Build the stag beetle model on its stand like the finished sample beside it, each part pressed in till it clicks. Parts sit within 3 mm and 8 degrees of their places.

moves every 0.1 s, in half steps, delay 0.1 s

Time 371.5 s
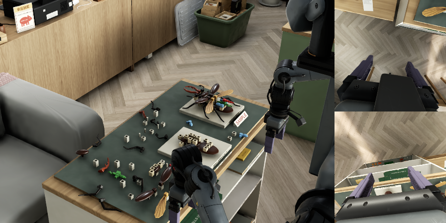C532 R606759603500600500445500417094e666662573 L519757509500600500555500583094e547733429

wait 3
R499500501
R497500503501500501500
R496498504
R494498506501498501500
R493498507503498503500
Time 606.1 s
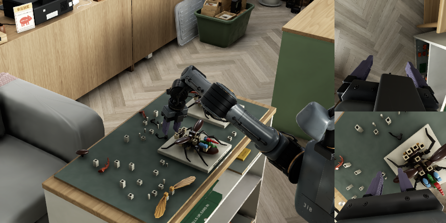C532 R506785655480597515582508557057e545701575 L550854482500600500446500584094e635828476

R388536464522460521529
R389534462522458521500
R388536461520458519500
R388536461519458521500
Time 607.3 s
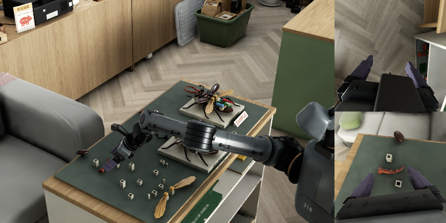C532 R449805635437576515522498598093e533725568 L550854482500600500446500584094e636828476

R499502501
R492512506500498500500
R485522507
R482524507500498500500
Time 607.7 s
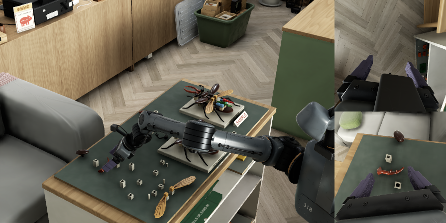C532 R448808636437576515521498598093e532727570 L550854482500600500446500584094e636828476

R482522505
R486518503
R490510502
R496504501
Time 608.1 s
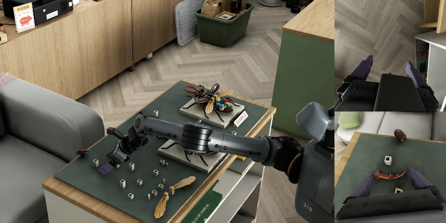C532 R444812637437576514520498598093e530730572 L550854482500600500446500584094e636828476

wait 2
R500500500500500500460
R500500500500500500460
R500500500500500500460
R500500500500500500460
R500500500500500500490
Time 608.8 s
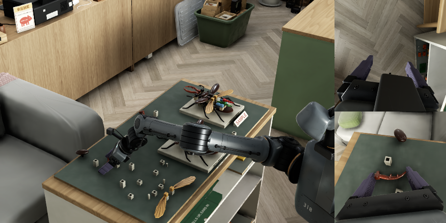C532 R444812637437576514520498598083e530730572 L550854482500600500446500584094e636828476

R500500500500500500490
R500496500500500500490
R500488500
R500480500
R500474500
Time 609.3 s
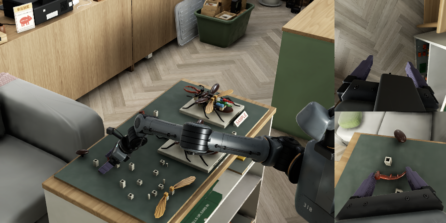C532 R444810637437576514520498598082e531729572 L550854482500600500446500584094e636828476

R500476500
R500488500
hold
hold
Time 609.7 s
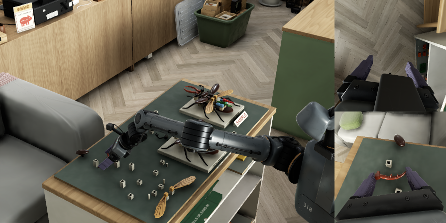C532 R444806637437576514520498598082e531727572 L550854482500600500446500584094e636828476

hold
R519478512503492491500
R543458528507480484500
R567460546510470476500
R586476558512462467500
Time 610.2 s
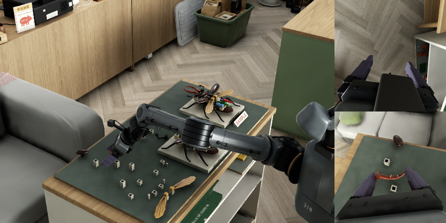C532 R451801641442580511510493599082e532723576 L550854482500600500446500584094e636828476

R593484562514458463500
R594484564515458462500e508482564
R596482565515458464500e518464565
R597482564514458463500e524460562
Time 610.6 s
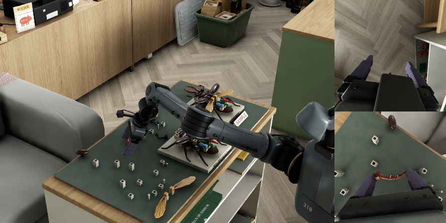C532 R471797654463593506476484596082e534719589 L550854482500600500446500584094e636828476

R596484565515458462500e522470552
R596482565516458463500e520476542
R597480566515458464500e517480534
R597480566514460463500e509494525
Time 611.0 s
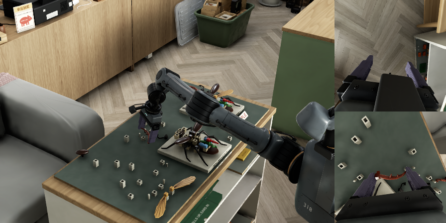C532 R492793669487599509443485581082e538713599 L550854482500600500446500584094e636828476

R593480568516460463500e503500517
R590484565515460464500e496512507
R571500550512470473500
R547518535507480482500
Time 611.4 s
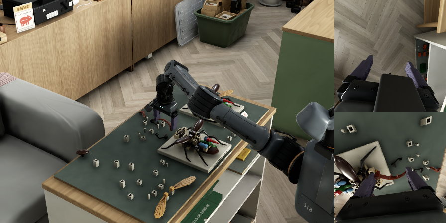C532 R512789683509598519419496559082e537716601 L550854482500600500446500584094e636828476

R523516517504490490500
R506506506
hold
hold
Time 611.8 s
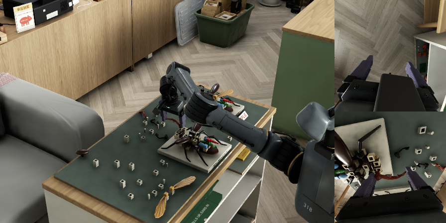C532 R516791686513597522415500553082e536719601 L550854482500600500446500584094e635828476

hold
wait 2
R499502499
hold
hold
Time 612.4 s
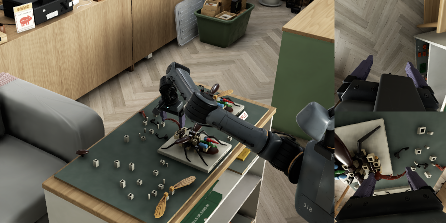C532 R516792686513597522415499553082e536719601 L550854482500600500446500584094e635828476

hold
R500504500500500497500
R500508500500502494500
R500510500
R500512500
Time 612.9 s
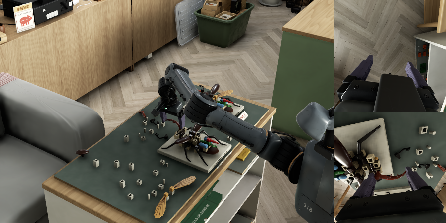C532 R516793686516596522416502554082e535720602 L550854482500600500446500584094e635828476

R500512500
R500512500
hold
R500502500
